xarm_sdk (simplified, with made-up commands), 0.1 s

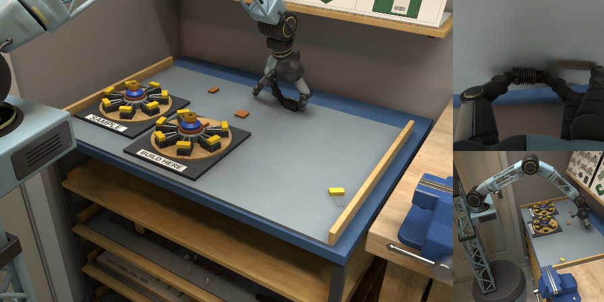R 884 -309 36, 30 -9 -95, 31 95 0, 59, tips 0 -43 176, 30 119 161, 0 39 178, -30 119 162. Camera -413 -760 718, 75 39 -54, 46 -89 0
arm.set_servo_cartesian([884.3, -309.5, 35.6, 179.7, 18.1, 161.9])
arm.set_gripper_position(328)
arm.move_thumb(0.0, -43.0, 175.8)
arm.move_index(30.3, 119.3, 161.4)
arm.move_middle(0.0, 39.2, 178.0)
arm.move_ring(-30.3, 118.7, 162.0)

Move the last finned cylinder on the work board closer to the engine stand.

arm.set_servo_cartesian([884.5, -309.5, 39.4, 179.7, 18.1, 161.9])
arm.set_gripper_position(245)
arm.move_thumb(0.0, -32.3, 173.9)
arm.move_index(30.3, 111.2, 167.4)
arm.move_middle(0.0, 24.2, 175.1)
arm.move_ring(-30.3, 110.7, 168.0)
